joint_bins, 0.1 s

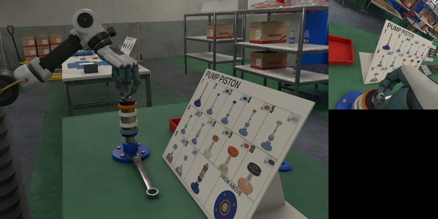R joints 21 -2 103 -27 -95 36, 498 -292 1008, 0 0 -100, 71 -71 0, 13, tips 16 33 124, 23 60 124, 6 62 124, -10 41 65, -21 39 58. Torso joints 444. Base. Camera 265 -1150 1209, 36 89 -29, 92 -39 -4

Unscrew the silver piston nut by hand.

124 141 136 160 130 105 0 127 127 128 128 128 128 128 128 128 128 128 127 128 128 127 128 128 128 128
